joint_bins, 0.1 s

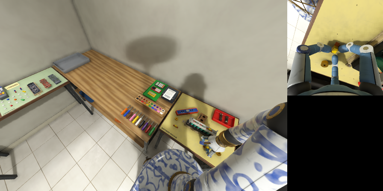R joints -1 25 -14 137 17 19 -34, 363 -64 792, 0 0 -100, 100 10 0, 22, tips 0 -19 132, 16 9 132, -17 9 132. Torso joints 486. Base. Camera 2 196 1505, 51 38 -77, 59 -81 0

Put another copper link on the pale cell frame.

128 128 128 128 128 128 128 28 128 132 128 125 127 128 131 127 128 128 128 128 128
